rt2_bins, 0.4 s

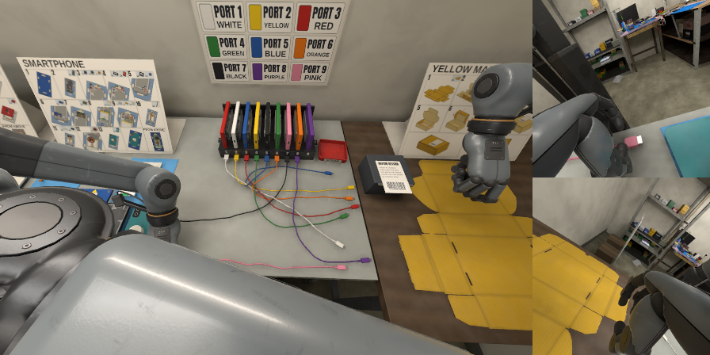R 483 -347 166, 3 -9 -100, -98 -21 -1, 13, tips 17 26 108, 26 67 109, 6 44 75, -13 40 67. L 124 305 21, -14 17 -98, 86 52 -3, 10, tips 17 -28 107, 26 -65 109, 6 -44 75, -13 -40 66. Base. Head 18 58. Camera 116 22 576, 51 17 -84, 31 -95 0

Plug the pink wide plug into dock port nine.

0 128 128 128 128 128 128 220 128 128 128 128 128 128 128 128 128 128 128 128 127 131 121 129 130 128 227 128 128 128 128 128 128 128 128 128 128 128 128 128 128 128 128 128
